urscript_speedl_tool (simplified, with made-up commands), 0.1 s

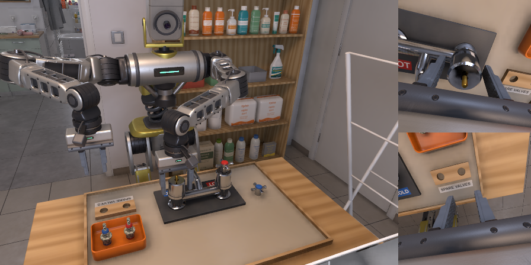R -276 442 656, 0 100 0, -94 0 -34, 36. L -54 514 673, 0 100 0, -94 0 -34, 68. Base. Camera 1437, 1 44 90, 100 -2 0

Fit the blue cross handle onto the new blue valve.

right: speedl(in_tool([0.000, 0.000, 0.000, 0.00, 0.00, 0.00]), a=5)
right: rq_move(172)
left: speedl(in_tool([-0.003, -0.002, -0.092, 0.00, 0.00, 0.00]), a=5)
left: rq_move(97)
set_base([0.000, 0.000, 0.00])
